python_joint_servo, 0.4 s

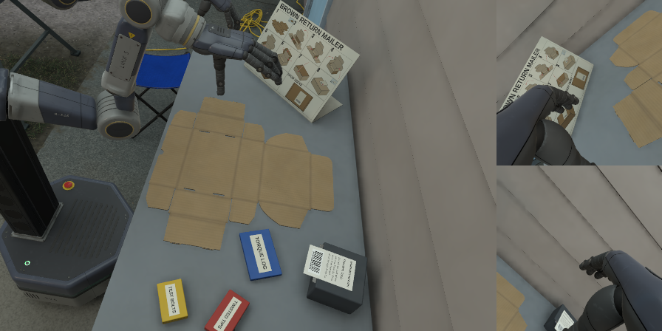R joints -24 72 8 90 -21 -97 -10, 613 -83 1203, 46 -8 -88, 88 15 45, 96, tips 15 -12 123, 21 106 124, 4 106 125, -13 107 122, -28 104 102. L joints 63 77 -53 105 64 -97 28, 489 307 1058, 0 0 -100, -100 0 0, 96, tips 15 12 123, 21 -106 124, 4 -106 125, -13 -107 122, -28 -104 102. Torso joints 538. Base. Camera 612 -671 1663, 4 63 -77, 98 11 15
right.servo_j([-0.422, 1.265, 0.137, 1.570, -0.371, -1.685, -0.169])
right.gripper.move(0.096)
right.move_thumb(0.015, -0.012, 0.123)
right.move_index(0.021, 0.106, 0.124)
right.move_middle(0.004, 0.106, 0.125)
right.move_ring(-0.013, 0.107, 0.122)
right.move_little(-0.028, 0.104, 0.102)
left.servo_j([1.098, 1.337, -0.921, 1.841, 1.119, -1.695, 0.483])
left.gripper.move(0.096)
left.move_thumb(0.015, 0.012, 0.123)
left.move_index(0.021, -0.106, 0.124)
left.move_middle(0.004, -0.106, 0.125)
left.move_ring(-0.013, -0.107, 0.122)
left.move_little(-0.028, -0.104, 0.102)
torso.move(0.538)
base.move(0.000, 0.000, 0.000)

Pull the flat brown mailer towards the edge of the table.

right.servo_j([-0.096, 1.207, -0.242, 1.442, 0.004, -1.661, 0.029])
